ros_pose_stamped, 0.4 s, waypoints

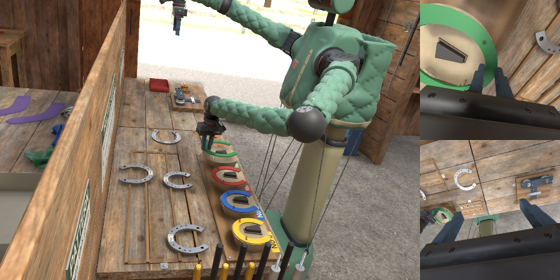R 754 -270 1370, 0 0 -100, 0 -100 0, 110. L 621 208 947, 2 0 -100, 98 20 2, 21. Base. Camera 976 1531 1664, -24 -86 -44, -97 19 15
right_pose: {position: {x: 0.7544, y: -0.2695, z: 1.3704}, orientation: {x: 1.000, y: 0.000, z: -0.001, w: 0.001}}
right_gripper: {position: 0.1100}
left_pose: {position: {x: 0.6208, y: 0.2079, z: 0.9467}, orientation: {x: 0.631, y: 0.776, z: 0.006, w: 0.005}}
left_gripper: {position: 0.0211}
base: {forward: 0.0000, left: 0.0000, turn_left: 0.000}

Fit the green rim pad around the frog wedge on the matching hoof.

right_pose: {position: {x: 0.7558, y: -0.2698, z: 1.3697}, orientation: {x: 1.000, y: 0.000, z: -0.001, w: 0.001}}
left_pose: {position: {x: 0.6168, y: 0.2084, z: 0.9435}, orientation: {x: 0.646, y: 0.763, z: 0.002, w: 0.001}}
left_gripper: {position: 0.0172}
base: {forward: -0.0001, left: 0.0000, turn_left: 0.000}
